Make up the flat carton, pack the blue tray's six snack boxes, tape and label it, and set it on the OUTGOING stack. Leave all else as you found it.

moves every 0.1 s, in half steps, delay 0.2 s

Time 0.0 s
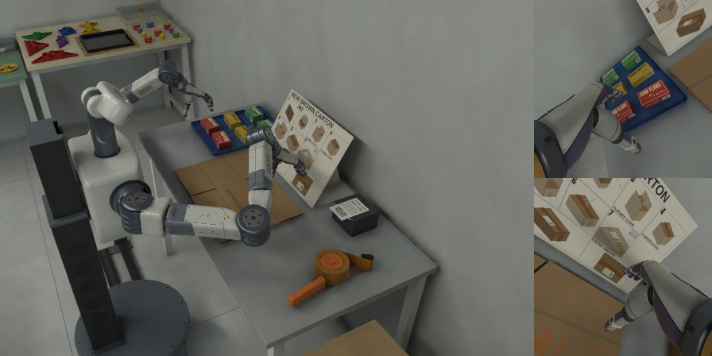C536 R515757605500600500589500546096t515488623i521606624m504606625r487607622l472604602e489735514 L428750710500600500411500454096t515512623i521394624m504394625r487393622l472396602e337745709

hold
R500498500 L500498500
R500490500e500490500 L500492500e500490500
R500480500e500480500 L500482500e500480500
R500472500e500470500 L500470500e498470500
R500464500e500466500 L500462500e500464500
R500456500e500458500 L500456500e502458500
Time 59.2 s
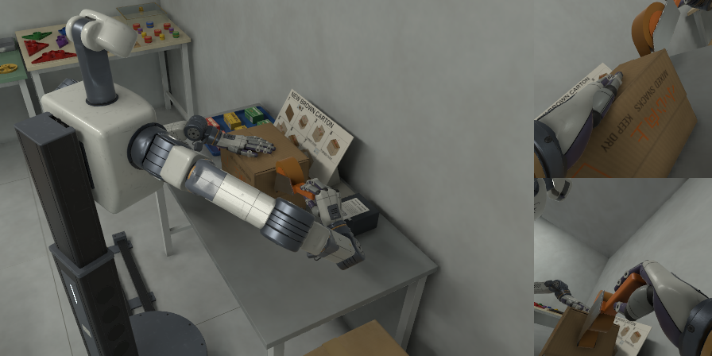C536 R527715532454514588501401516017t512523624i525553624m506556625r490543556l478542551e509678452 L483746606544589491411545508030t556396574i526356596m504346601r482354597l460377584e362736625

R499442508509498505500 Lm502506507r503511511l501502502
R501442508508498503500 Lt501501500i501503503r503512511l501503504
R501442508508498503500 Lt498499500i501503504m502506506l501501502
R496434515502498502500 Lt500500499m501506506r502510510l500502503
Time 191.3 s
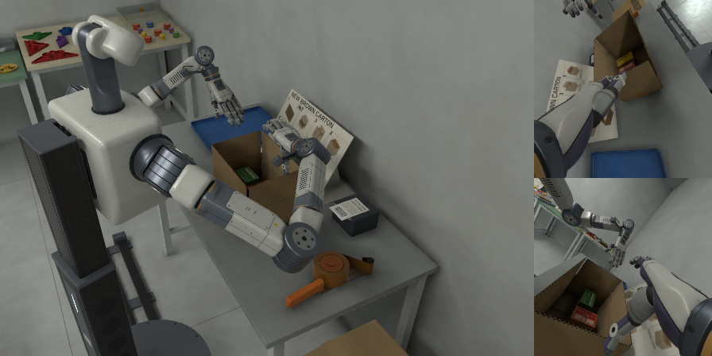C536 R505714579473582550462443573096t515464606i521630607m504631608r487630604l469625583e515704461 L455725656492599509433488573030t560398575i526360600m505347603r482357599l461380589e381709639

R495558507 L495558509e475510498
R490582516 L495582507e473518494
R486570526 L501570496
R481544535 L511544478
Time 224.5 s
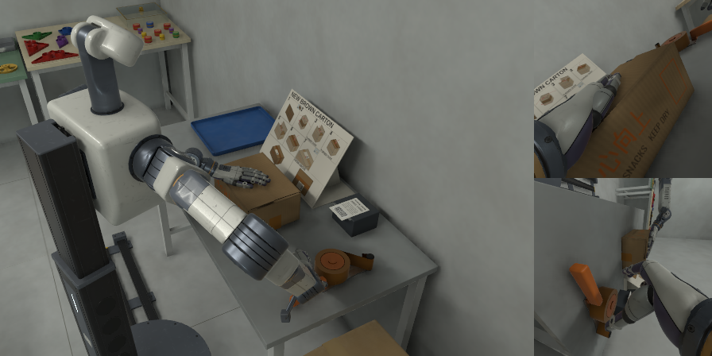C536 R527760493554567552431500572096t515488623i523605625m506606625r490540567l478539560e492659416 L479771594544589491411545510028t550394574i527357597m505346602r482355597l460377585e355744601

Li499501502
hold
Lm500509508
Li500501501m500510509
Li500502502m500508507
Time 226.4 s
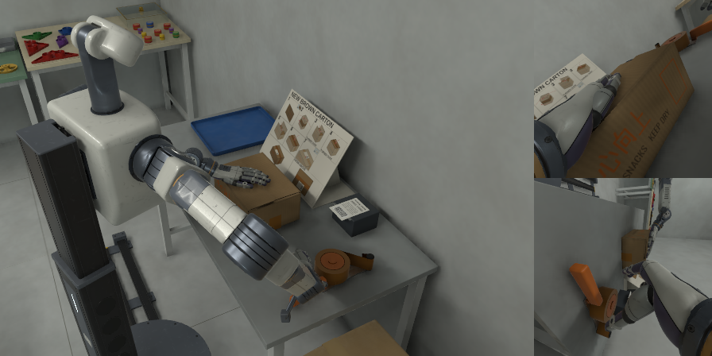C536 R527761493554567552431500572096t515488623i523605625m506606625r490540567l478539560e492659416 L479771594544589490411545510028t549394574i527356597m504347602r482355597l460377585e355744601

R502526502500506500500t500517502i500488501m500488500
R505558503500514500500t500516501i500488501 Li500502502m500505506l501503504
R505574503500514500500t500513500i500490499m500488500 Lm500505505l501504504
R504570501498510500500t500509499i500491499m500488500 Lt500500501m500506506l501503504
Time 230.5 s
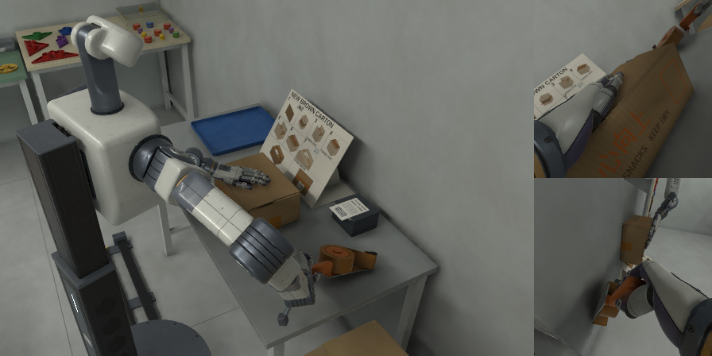C536 R533759497567552553438501579015t510530624i521558625m507562626r490542556l478542551e494662417 L479771594544589490411545510030t555396574i527356596m504347602r482355597l460377585e355744601

R528420522507500495500 Li500501501m500505505l500503503
R514414512 Lt500501501i500503503
R506426499510496502500i492480491
R505448491522490511500 Li500501501m500505506
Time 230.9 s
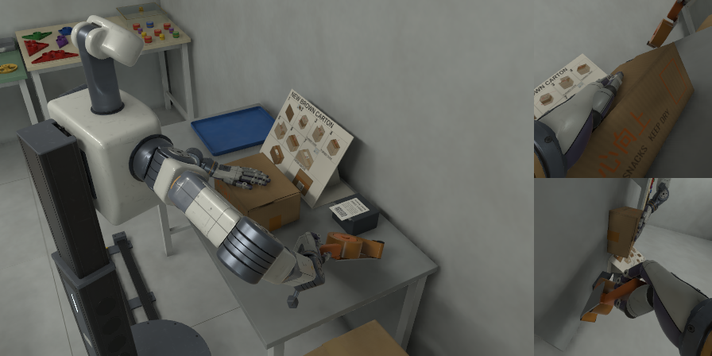C536 R538740501569548555438499579015t514529624i529556625m508562626r490543556l478542551e488657413 L479771594544589490411545510029t555396574i527357597m504347602r482355598l460377585e355744601

R506470483529486516500 Lt502501501
R505474477531484520500t508543478i493479490
R504474471529484520500
R502474469526484523500 Lt500500501
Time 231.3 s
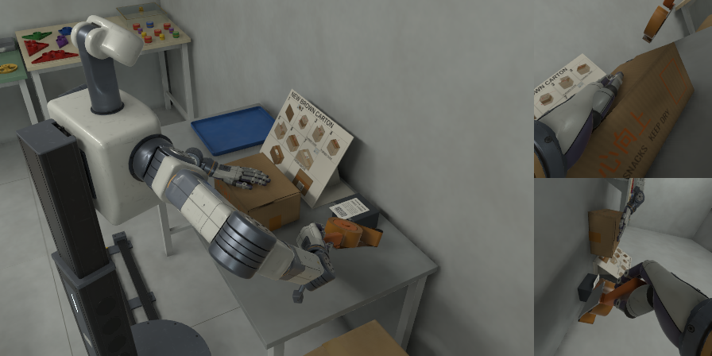C536 R538733497557544569432477570016t515529624i523559626m507561626r490543556l478542551e487655413 L479771594544589490411545510030t556396574i527357597m504347602r482355597l460377585e355744601

R500476472522484525500 Ll501503503
R498478474520484527500t501541479i499474488m498480488 Li499501501
R499482478518486528500t499540479 Lr502511511
R497486482517486530500 Lt500501501
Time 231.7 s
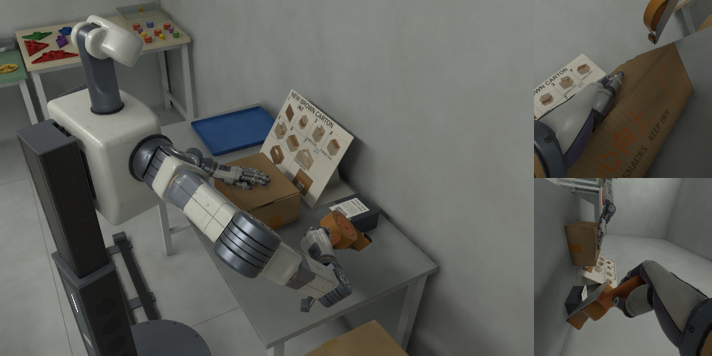C536 R537728491540543581432455558015t521530624i524561626m507559625r490543556l478542551e489656414 L479771594544589490411545510030t556396574i527357597m504347602r482355597l460377585e355744601

R497488490513488532500
R495490497511488535500
R494492503509490535500t497542479i493476489
R495496509507490533500 Lt499500501
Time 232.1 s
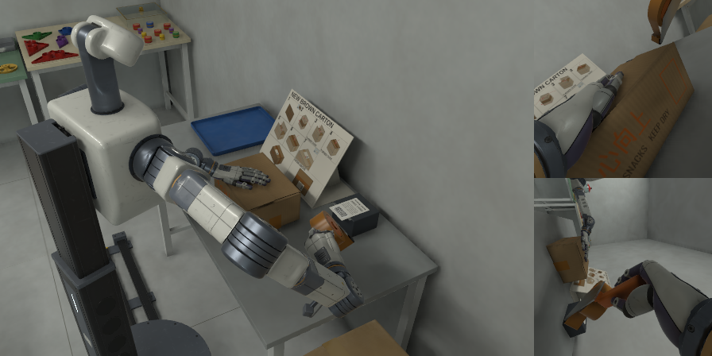C536 R535726489522544587440435548015t521529624i526560626m508559625r490544556l478542551e493659416 L479771594544589490411545510030t555396574i527357597m504346602r482355597l460377585e355744601

R496498515507490535500 Ll500503503
R497500521505490536500
R496504525505490536500 Lt500500501
R496504527505490536500 Ll501503504
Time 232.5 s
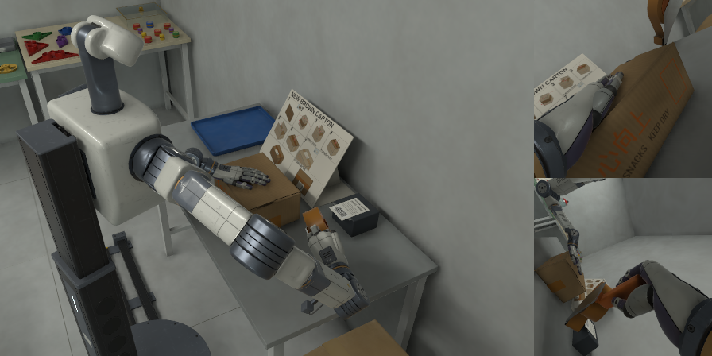C536 R533726492504545589455421543015t520530624i523560626m508559625r490544556l478542551e496662419 L479771594544589490411545510030t555396574i526356597m504346602r482355597l460377585e355744601

R496506531507488535500t497541479
R499506535507486533500 Lt501501501i500501501
R500506538507482533500 Lt500501501
R500506540507480533500 Lr502512512
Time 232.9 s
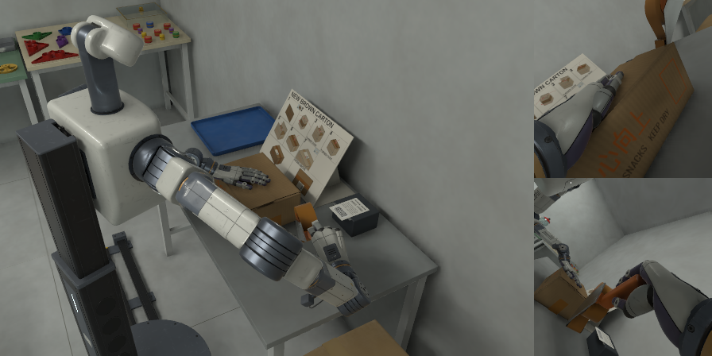C536 R531727498485542590473411537015t518529624i523560626m508560625r490544556l478542551e501668423 L479771594544589490411545510030t556396574i527356597m504346602r482355597l460377585e355744601

R500506540507478531500
R502506540506478529500 Lt500501502
R504506540508476527500 Lt499500502r502512511l500503503
R504506540506474525500
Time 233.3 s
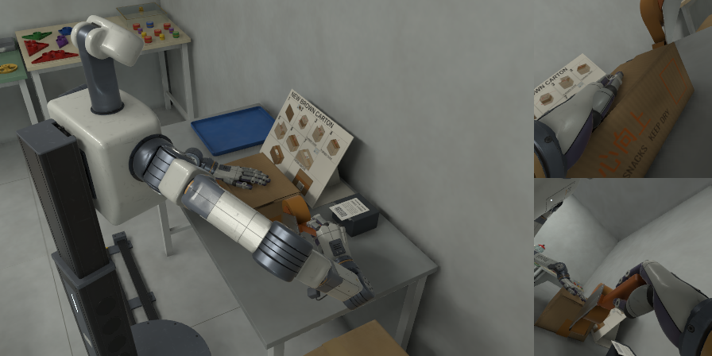C536 R530728506463533587487406531016t515529624i523559626m508561626r490544556l478542551e507676430 L479771594544589490411545510030t556396574i527357597m504347602r482355598l460377585e355744601

R502504530505480519500 Lt499501501m500506505
R502502516 Lt501501501
Ri497478490m497478487 Lt500501501
Li500501501
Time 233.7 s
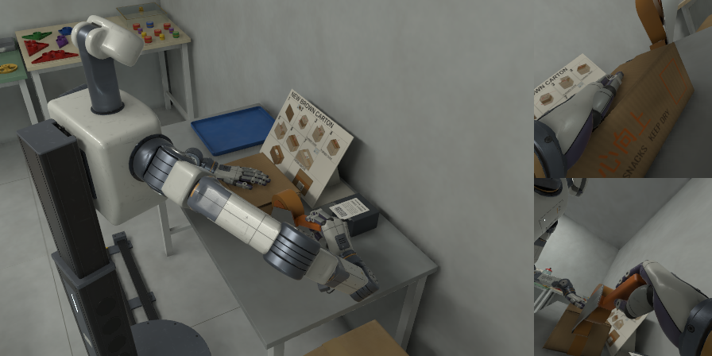C536 R530729510450527582494404528016t514529624i523559626m508561626r490544556l478542551e511683437 L479771594544589490411545510029t555396574i527357597m505347602r482355597l460377585e355744601

Lm500504505
R503506506505500503500t506542480i503476489
R500528516507500505500 Lt499500501i500501502
R498548527509500507500e514540542 Lm499506507
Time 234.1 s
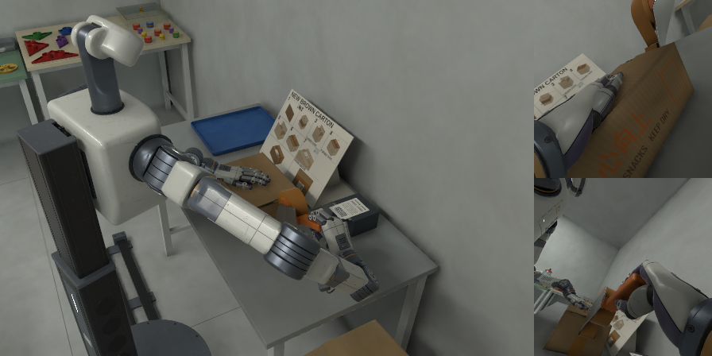C536 R530729510450527583494404528016t512529623i518559626m507560625r490544556l478542551e511684437 L479771594544589490411545510029t555396574i527357597m505347602r482355597l460377585e355744601

R495556533511500506500i499478490 Lm499506506
R495544533511500504500 Lt500501501i500501501
R491526532511500504500 Lt501501501i500501502
R490506528513500506500t509542480i502477490 Lm500506507
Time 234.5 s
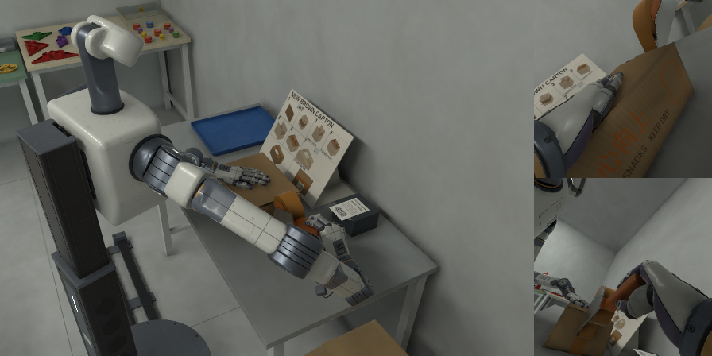C536 R529739516449521584497403522016t510529624i517559625m507560625r490544556l478542551e514692446 L479771594544589490411545510029t555396574i527356597m504347602r482355597l460377585e355744601

R493500519517500508500 Lt499500501i501500500
R494500513518502510500 Lt500501501i500502502
Ri496484492 Lm500506506
R496498513511500506500t511545479i495486493 Li500501501
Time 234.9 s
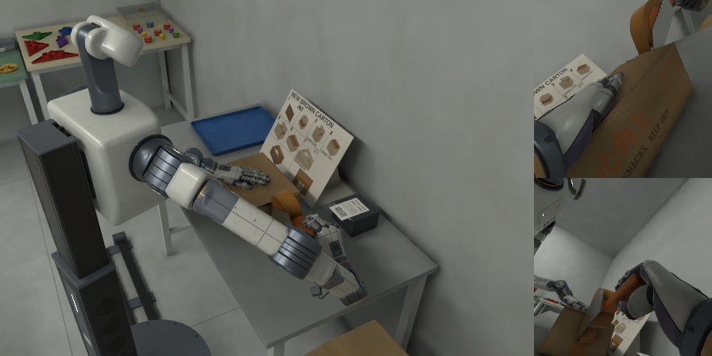C536 R528739519450513586500401515015t509527624i525555625m508559625r490544556l478542551e514696449 L479771594544589490411545510029t554396574i527356597m504347602r482355597l460377585e355744601

Lt500500501
Rt512545479i498484493 Lt501500501r502511511
Lt500500501
R485496508t513545479 Lt501501501m500505506r503511511
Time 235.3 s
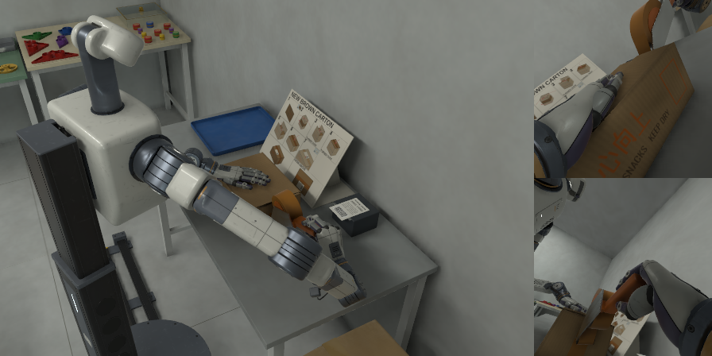C536 R527739519450513586501401515016t509526624i522556625m507559625r490544556l478542551e514696449 L479771594544589490411545509029t555396575i527356597m504347602r482355597l460377585e355744601

R472496500509498505500
R471498498 Lt502502500
R482498503509498505500t515546479 Lt501501501
hold
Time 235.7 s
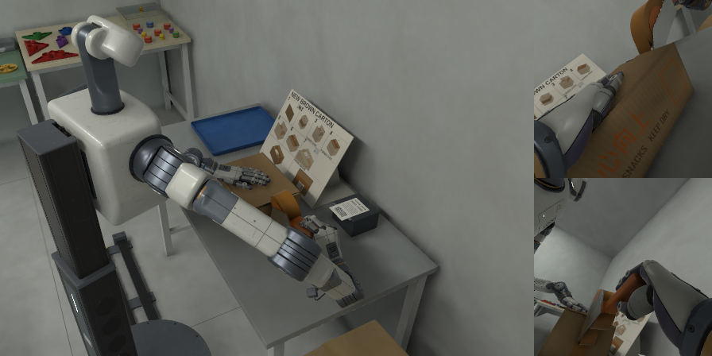C536 R524739517450513586500401515016t509526623i523556625m507559625r490544556l478542551e513694446 L479771594544589490411545509030t555396574i527356597m504346602r482355597l460377585e355744601

Lt500500501m500505505
Rt516546478m497479487 Lt500501501
R496492511
R498476512 Lt499501501
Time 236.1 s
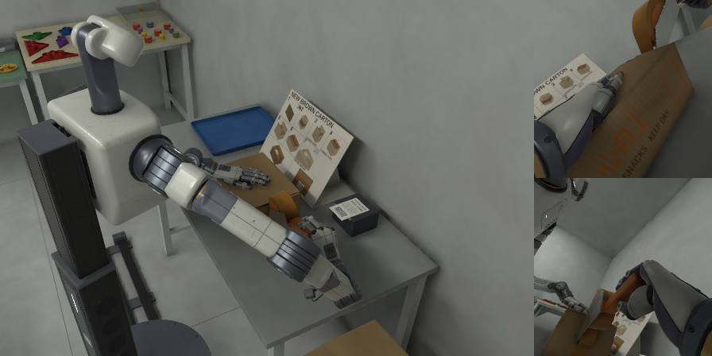C536 R524739517451514586500401515016t510526624i523556625m508559625r490544556l478542551e513694446 L479771594544589490411545509030t556396574i527356597m504347602r482355597l460377585e355744601

R502460514511496506500
R504450514 Lt499500501
R502454514 Lt500500501r502511511
R498470514
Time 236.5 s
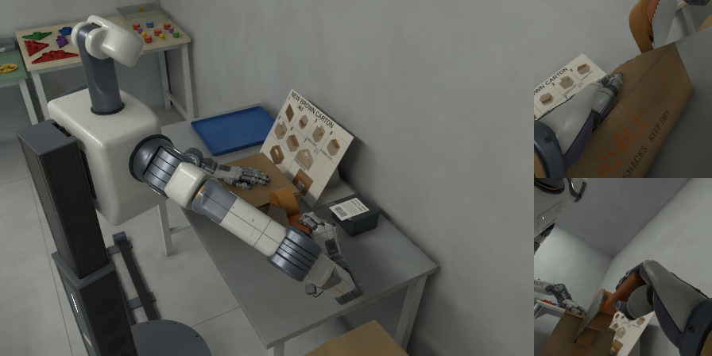C536 R525733518451514586500401516017t514525624i523556625m508557624r490544556l478542551e513690443 L479771594544589490411545509030t555396574i527356597m505347602r483355597l460377585e355744601

Lt499500501
Rt509547477m497483489 Lt499501501i500502501m500505506
hold
Rt504548477i498482492m498487491 Lt499500501
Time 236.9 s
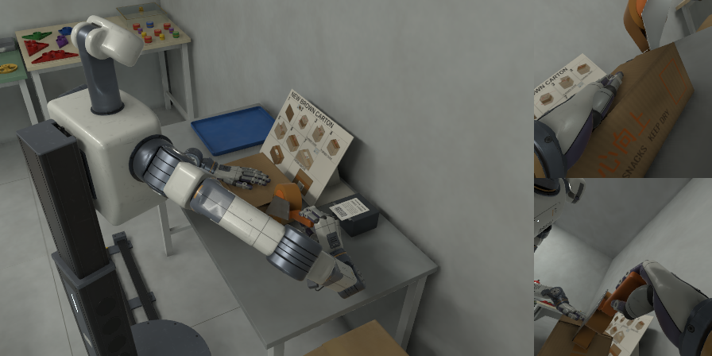C536 R525730518450514586499401516016t521524625i522557625m507553623r490544556l478542551e512688442 L479771594544589490411545509029t555396574i527357597m504346602r482355597l460377585e355744601

R502484512t498547478i498480491m498490494 Lt498500501i500502502m500505505
R512464512t492546479i497478490m499495498
R512442514502500502500t490545478i493478490m501499500 Lt496500501
R503430520496500499500 Lt496499501
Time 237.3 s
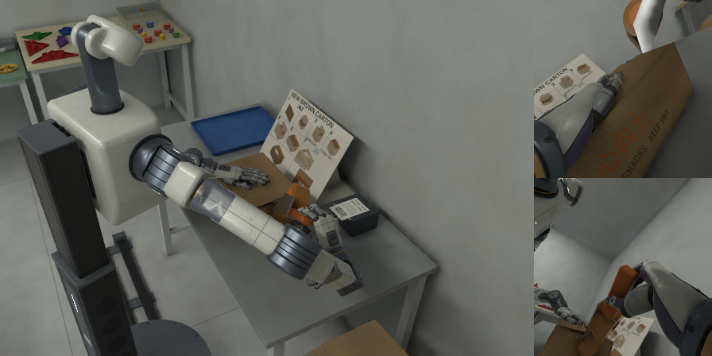C536 R525726520449510586501401513013t531526624i528559626m503549620r490544556l478542551e513688442 L479771594544589490411545510029t554396574i527357597m504347602r482355597l460377585e355744601

R494420525487500494500t489544478i495476489 Lr502512511
R487412534482498490500t488544478i493477489m501495497
R477412552478500487500i492478490m500491495 Lt496499501i500501502
R468418571478500487500 Lt497500501l501502503
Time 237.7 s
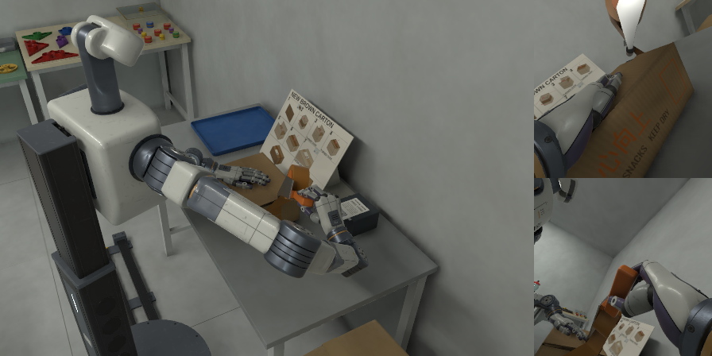C536 R524711525450520584497403522015t524528624i528560626m505555623r490544556l478542551e510678434 L479771594544589490411545510028t553395574i527357597m504347602r482355597l460377585e355744601

R462426584478500487500t494544478m500487493 Lt498500501i500502503
R459428591478500487500i489482492m501484491 Li500501502
R459430593476500487500t502544478i489484493m500479488 Lt497500501l501503504
R459430593476502487500 Lt497500501l501504504
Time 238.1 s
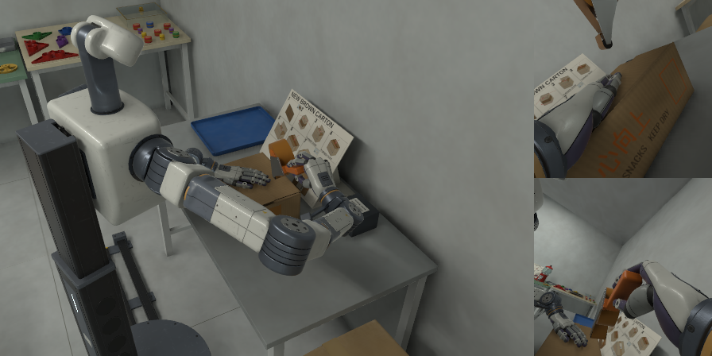C536 R516696541452540578488409539015t512529624i529556625m509562626r490544556l478542551e508672431 L479771594544589490411545510028t552395574i527356597m504346602r482355597l460377585e355744601

R459430595478502487500t512542479i495482492m496477487e527490532 Li501500500l501503503
R459430595478502487500i497480491m502478488 Lr503511511l501505505
R457434595478500487500i498477490m503481490 Ll501502502
R456440599478502487500 Ll501502503
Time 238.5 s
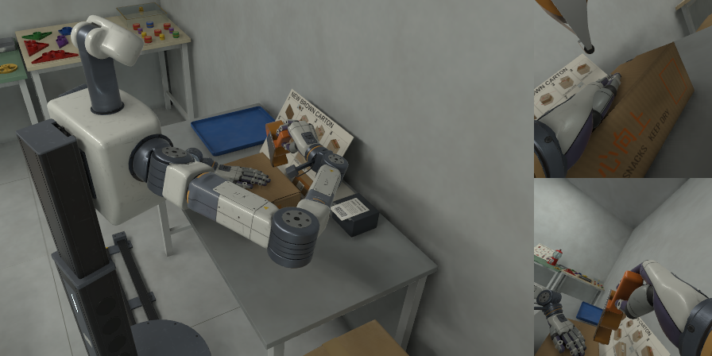C536 R507681561457560568479421557016t516528624i522560626m505558624r490544556l478542551e513670437 L479771594544589491411545510029t550395574i527356596m504346602r482355597l460377585e355744601

R453452604478502487500 Lm500506506
R451462608476502487500 Li499500500l500503503
R450476613476502487500 Lr502512512l500505505
R448484613478502487500 Ll500503502
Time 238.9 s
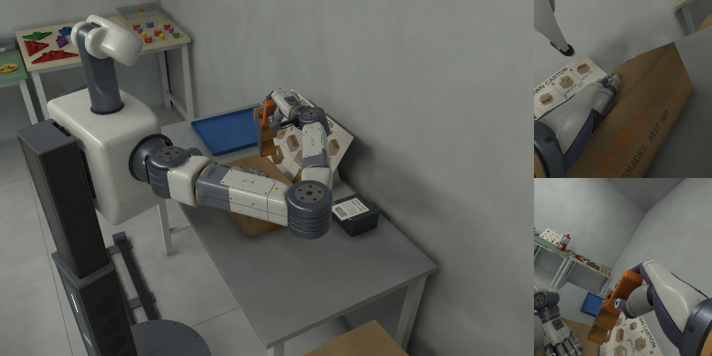C536 R498674579462573557473433569016t517528624i525559626m510558625r490544556l478542551e522662455 L479771594544589491411545509029t550395574i527356596m505347602r483355597l461377585e355744601

R448492613478502487500 Lt499500501i500501501
R448494613478502487500 Lm500506506l500502501
R450494613478502487500 Ll500502501
R448494615478502487500 Lt499500500l500502500
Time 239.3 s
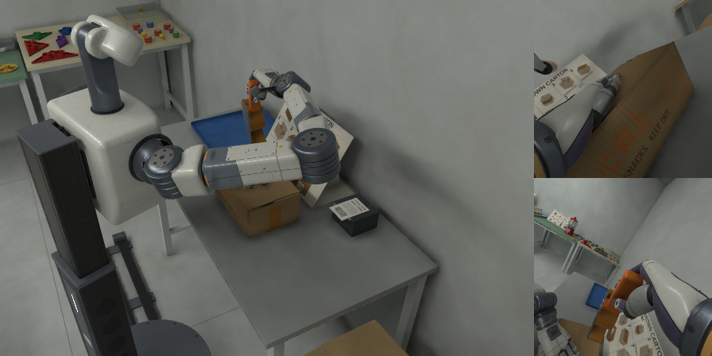C536 R486672600469585543468448579016t517528624i525559626m510558625r490544556l478542551e524644481 L479771594544589491411545510028t550395575i527356597m505347602r482355598l461378586e355744601

R448494615478502485500t502544478i495479490 Lm499506507
R448496615478502485500 Lr502511511
R450504613480502487500 Lt499500501l500502500
R450516611480502487500t504544478i498478489 Lm500506507r502511511l499499499
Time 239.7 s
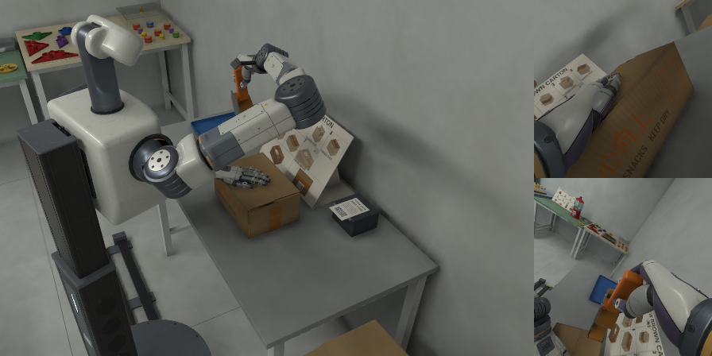C536 R475672622477594526464467587016t515528624i521559626m509559625r490544556l478542551e514628510 L479771594544589491411545510028t549394574i527356596m504346602r482355597l460378584e355744601

R453532608482502488500 Lr502511511l499499499
R457546603484502488500i497479490m495481489 Lm500506507l500502503
R458560601484500490500t508544478i493484493m494478487e421550619 Lm500505505l500502503
R461566595486500490500e424578612 Lt500500501l500499500
